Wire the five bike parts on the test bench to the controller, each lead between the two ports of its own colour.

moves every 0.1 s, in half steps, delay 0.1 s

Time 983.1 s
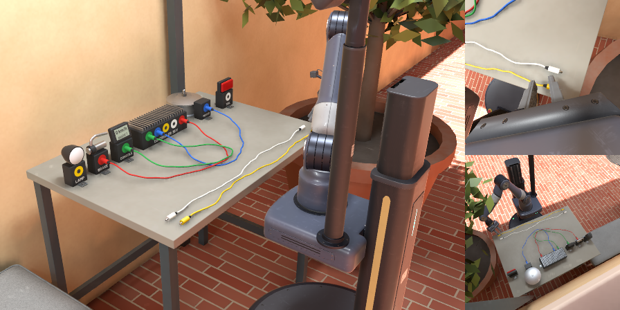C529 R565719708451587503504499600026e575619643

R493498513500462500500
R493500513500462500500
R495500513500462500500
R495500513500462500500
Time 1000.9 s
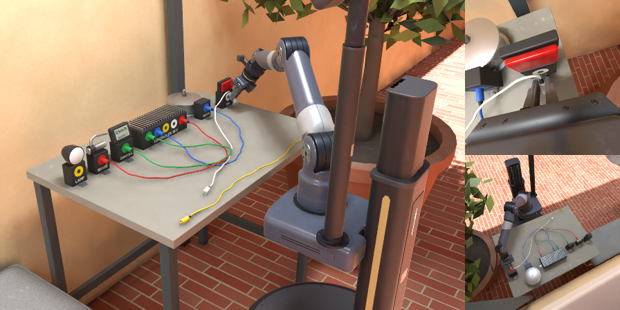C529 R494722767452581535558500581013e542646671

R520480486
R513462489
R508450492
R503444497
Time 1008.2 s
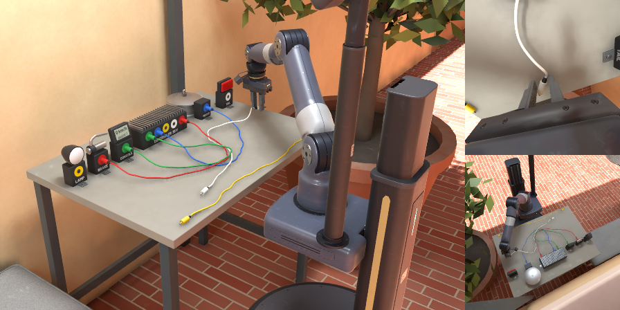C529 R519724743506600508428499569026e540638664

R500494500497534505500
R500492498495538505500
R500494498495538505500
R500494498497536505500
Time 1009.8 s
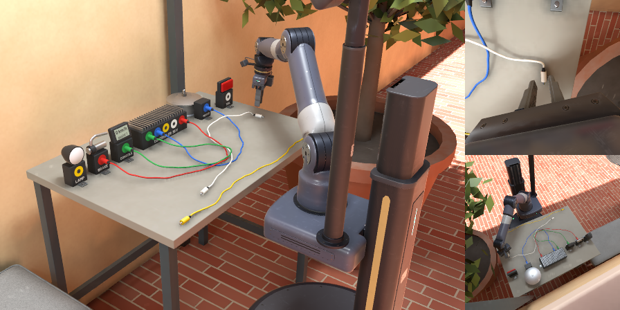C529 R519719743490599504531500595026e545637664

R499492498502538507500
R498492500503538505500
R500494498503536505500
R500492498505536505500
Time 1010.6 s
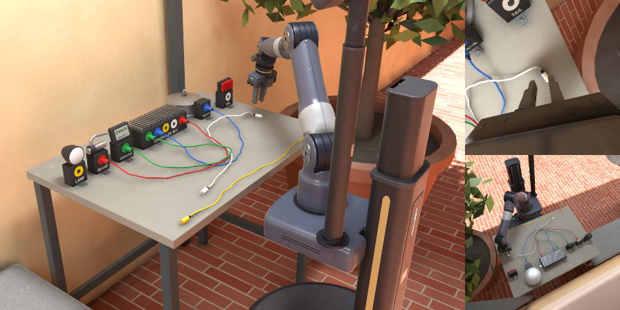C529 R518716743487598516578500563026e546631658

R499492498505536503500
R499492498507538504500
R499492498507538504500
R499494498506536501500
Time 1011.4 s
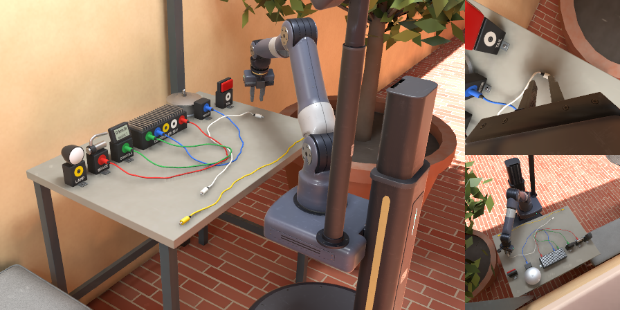C529 R517715743496595530599500511026e544626653

R500504498506538500500
R500504500506538500500
R502504499506538500500
R502504499506536500500
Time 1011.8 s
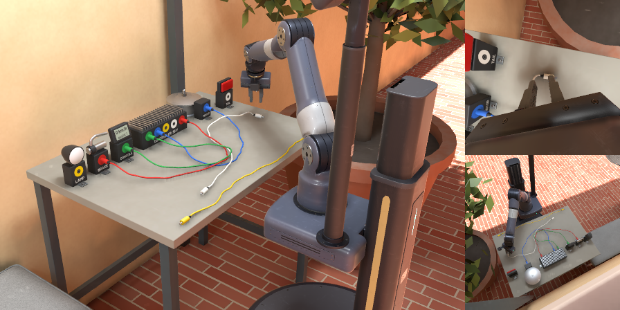C529 R517716743506594535598500482026e541626652

R502504499507538498500
R502504499507538498500
R504504501507538498500
R504504501507538498500
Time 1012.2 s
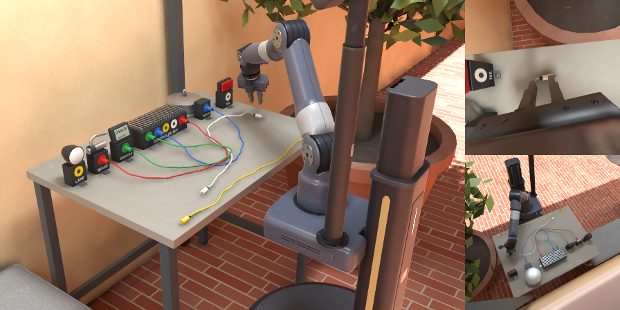C529 R518717743517592536590501455026e538628652

R504504499505538497500
R502504499505538495500
R502504499505538495500
R504504499505536495500
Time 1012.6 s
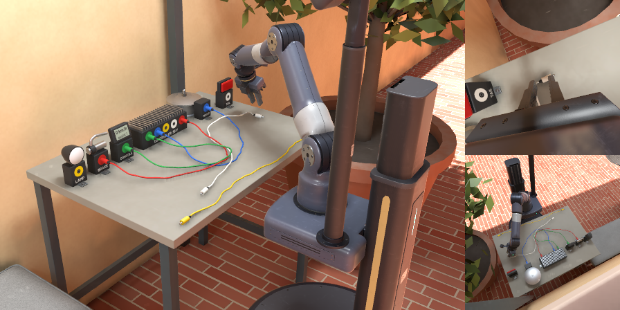C529 R518718743530590533573500432026e535631655

R506504500505538495500
R504504499503538495500
R504504501503536495500
R504502501503534495500
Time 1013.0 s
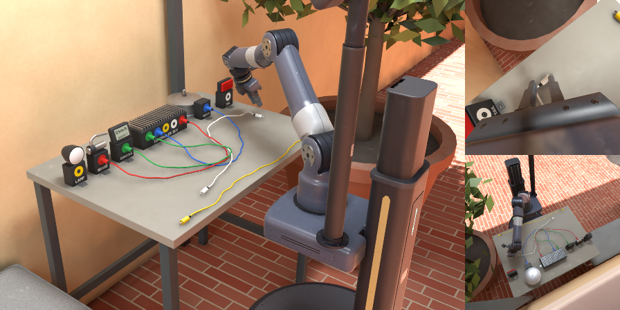C529 R519719743541587525551500414026e531637659

R502502499503528495500
R502502499501520496500
R502502499500514498500
hold
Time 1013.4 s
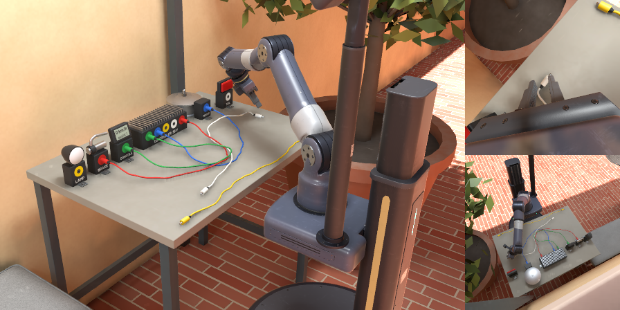C529 R519720743548586518534500406026e528642663

R502498499
hold
hold
R502502499500514502500
R502508499501528504500
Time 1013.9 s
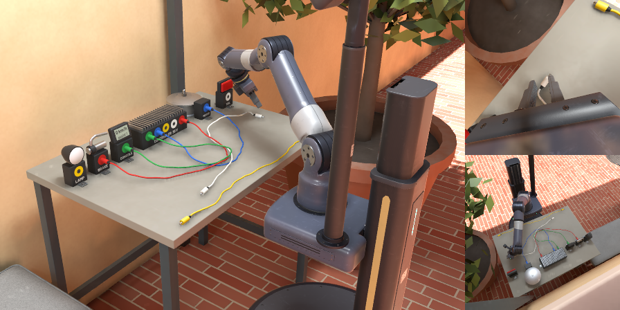C529 R519720743549586517532501405026e528643663

R502512499500534506500
R502508499500532506500
R502508499500532506500
R500510498500532506500
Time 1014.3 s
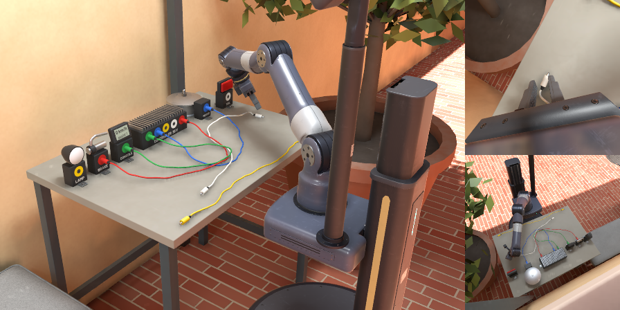C529 R520722743548588506510501401026e528649668

R502510499500532506500
R502508499500532506500
R503508497500532506500
R503510497500534506500
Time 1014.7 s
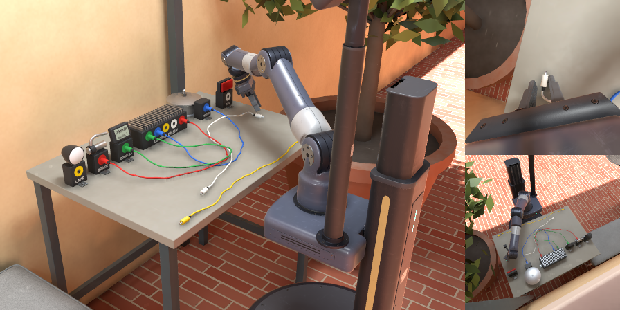C529 R520724743544590495486502401026e528655672

R502510499499532506500
R502510499499530504500
R502520499501518502500
R503530497501508502500
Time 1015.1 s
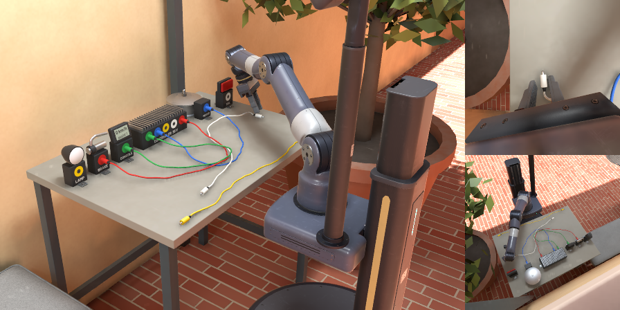C529 R520727743538591485463500407026e530661676

R503526497
R500520498
hold
hold
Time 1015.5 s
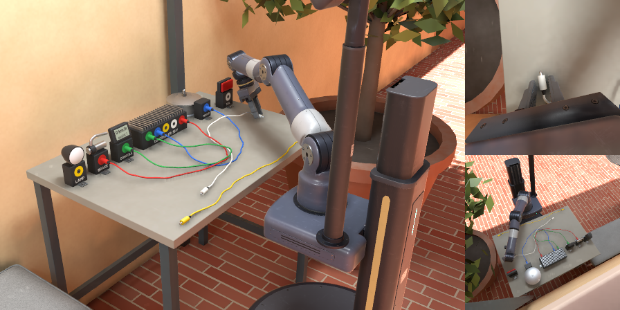C529 R520732743536592484459500409026e530663676

R500504498500500500474
hold
hold
hold
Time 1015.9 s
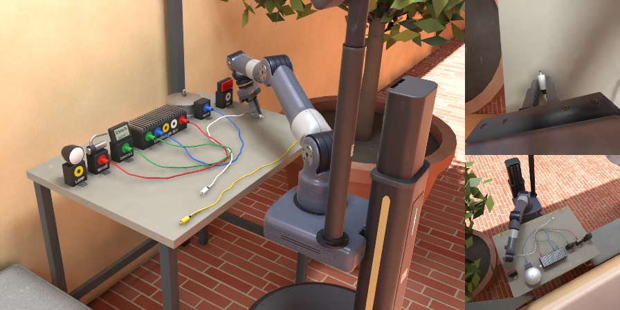C529 R520732743537592484459500409014e530663676

hold
hold
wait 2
R502494500500494500500
R500486500500486500500
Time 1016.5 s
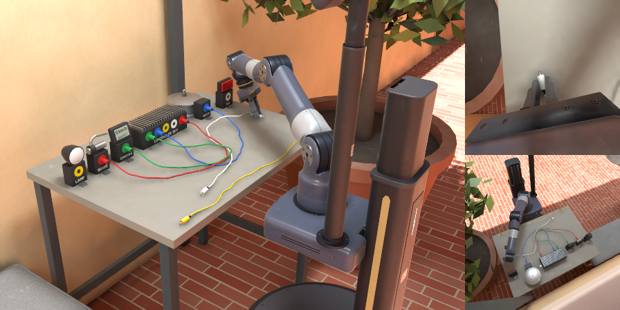C529 R520732743537592484459500409013e530663676

R500478500500478500500
R500478500500470500500
R498480500500466500500
R498478501500462500500
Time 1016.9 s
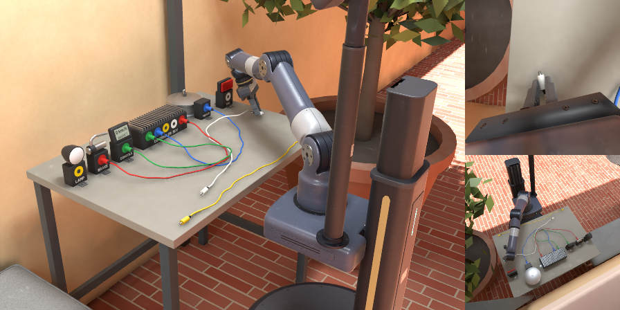C529 R520729744539592491477500403013e530659674

R498480501500460500500
R498482501500462500500
R498480501500462500500
R498480501500462500500
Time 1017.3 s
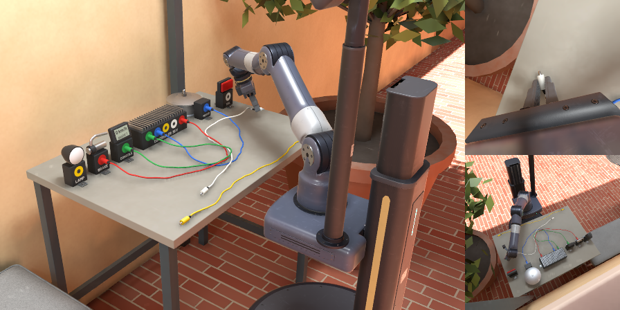C529 R519725744540591502506500400013e529651670

R497480503502460500500
R495480503502460500500
R495480503500462500500
R495482505500462500500
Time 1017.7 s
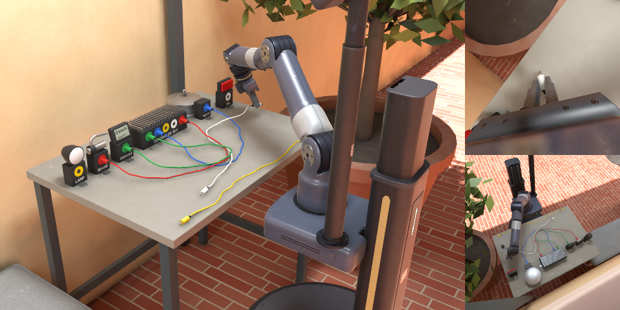C529 R518721745538591515535501406013e530643665

R497482505500462502500
R495482505500460502500
R494482507500462500500
R494484509500462500500
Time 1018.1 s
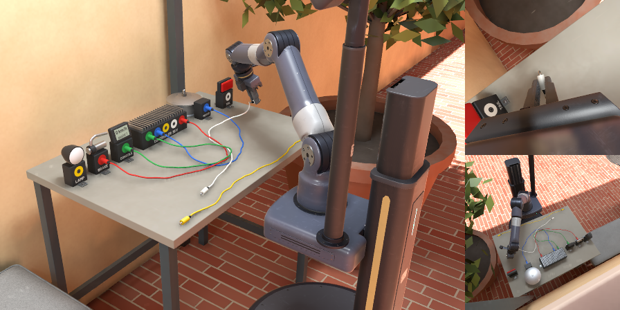C529 R517717746532592525561501420013e532638661

R494486509500462500500
R492486508500460500500
R490486508500462500500
R492488508500462500500
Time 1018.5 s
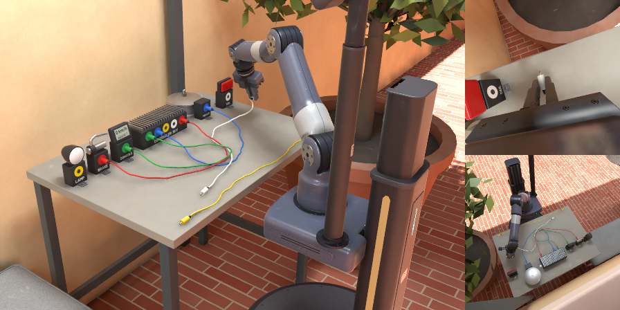C529 R515714749524591533581500441013e534634658

R492488508500462500500
R491488510500462502500
R489490510500462502500
R489492512500460500500
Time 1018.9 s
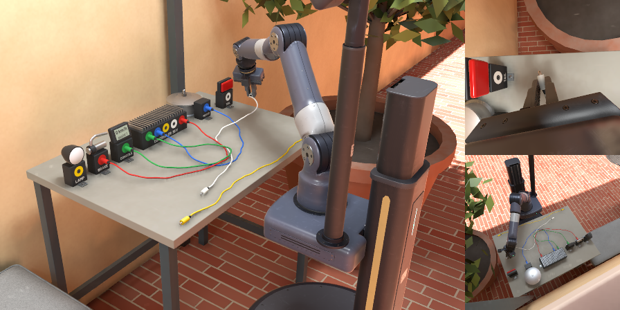C529 R513712751513591538594501467013e536632656

R489492512500460500500
R489494512500462500500
R489494510502462500500
R489496510502462500500
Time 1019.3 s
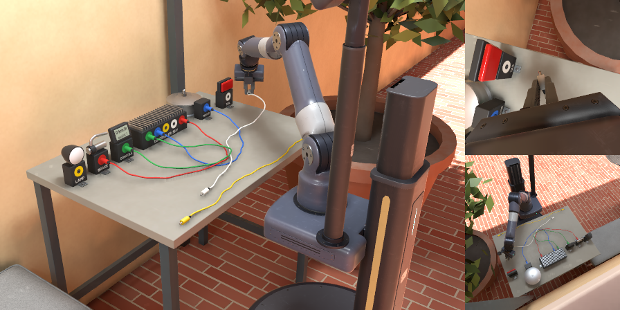C529 R510711754502591541600500496013e538631656

R489496512500462500500
R487496511500462500500
R487496511500460500500
R487496511500460500500
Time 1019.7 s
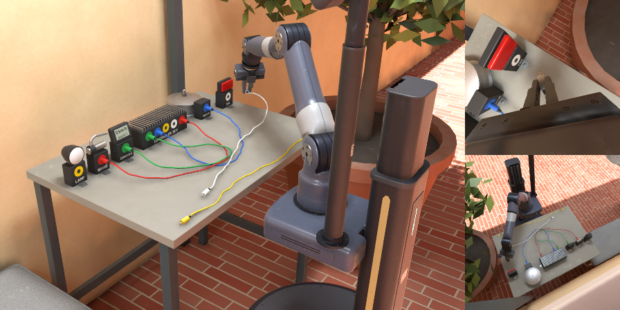C529 R508710756490591540597500525013e540632658

R487500511500462500500
R489500510500462500500
R489498510500460500500
R487500509500462502500
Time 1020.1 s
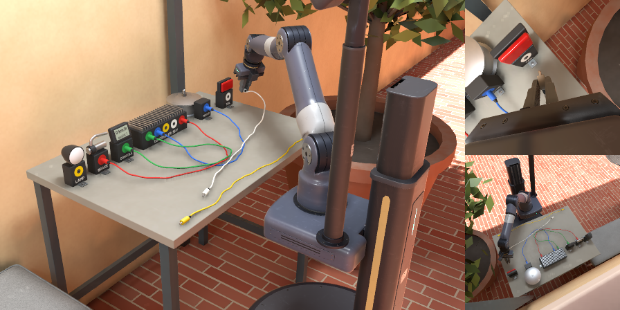C529 R505710759479591535586500552013e541635661

R485500511500462502500
R487502509500462500500
R490500508500466500500
R488500507500472500500
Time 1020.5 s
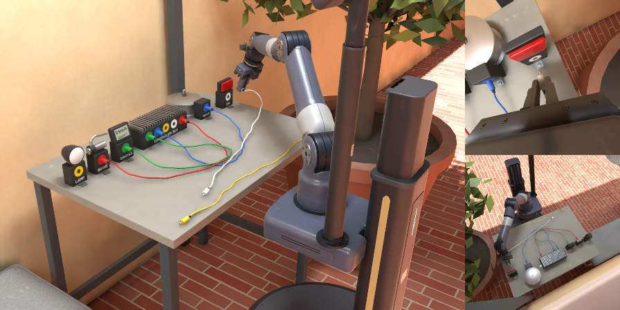C529 R502711761470591527568500574013e542640666

R483502510500482500500
R481502512502492500500
R488502507
hold
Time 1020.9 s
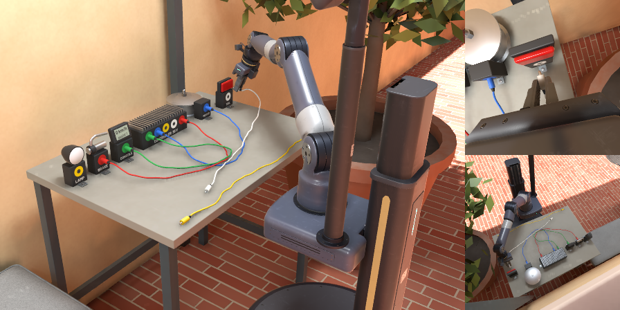C529 R498711764467591524559500581013e541645670

R500498498500500500500
hold
R500502498
R500518502
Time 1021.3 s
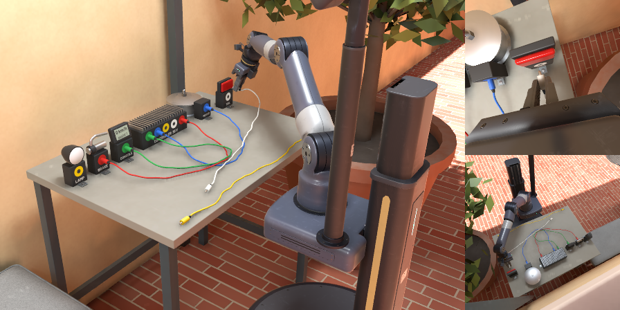C529 R498711764467591524559500581013e541646670

R497534503
R495540503
R493536502
R493528502
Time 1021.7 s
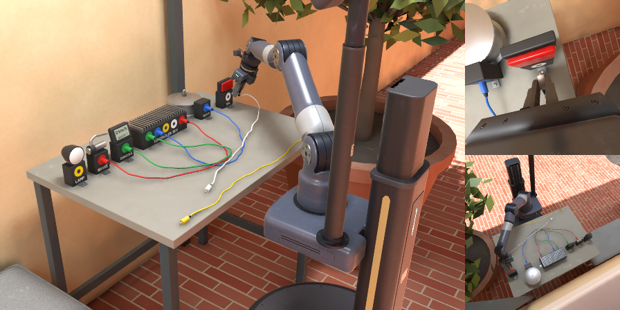C529 R497719765467591524559500581013e540648672

R493516504
R493506504
R492502506
R488496507
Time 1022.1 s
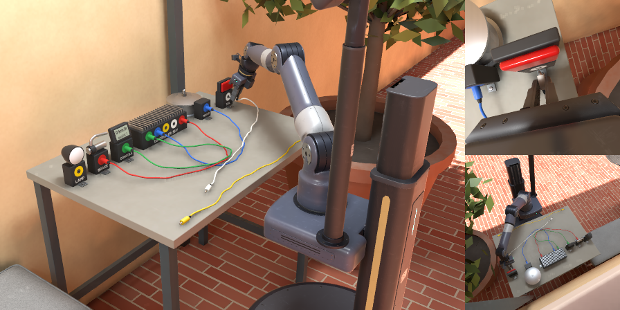C529 R495723767467591524559500581013e539652674

R485498509
R485498511
R483496512
R481496512
